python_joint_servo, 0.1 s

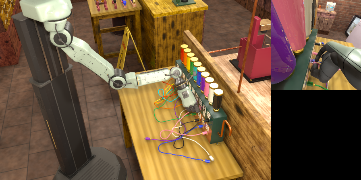R joints -44 33 63 -33 -76 104, 664 418 137, 25 37 -90, 66 -74 -12, 2, tips 24 40 129, 26 68 131, 8 54 75, -14 51 67. Torso joints 733. Base. Camera 1251 -811 1331, -52 60 -61, 78 62 -6
arm.servo_j([-0.764, 0.577, 1.108, -0.570, -1.330, 1.814])
arm.gripper.move(0.002)
arm.move_thumb(0.024, 0.040, 0.129)
arm.move_index(0.026, 0.068, 0.131)
arm.move_middle(0.008, 0.054, 0.075)
arm.move_ring(-0.014, 0.051, 0.067)
torso.move(0.733)
base.move(0.000, 0.000, 0.000)

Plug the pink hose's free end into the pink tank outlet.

arm.servo_j([-0.763, 0.555, 1.146, -0.568, -1.344, 1.805])
arm.gripper.move(0.000)
arm.move_thumb(0.025, 0.056, 0.120)
arm.move_index(0.028, 0.053, 0.122)
arm.move_middle(0.008, 0.054, 0.074)
arm.move_ring(-0.014, 0.052, 0.066)
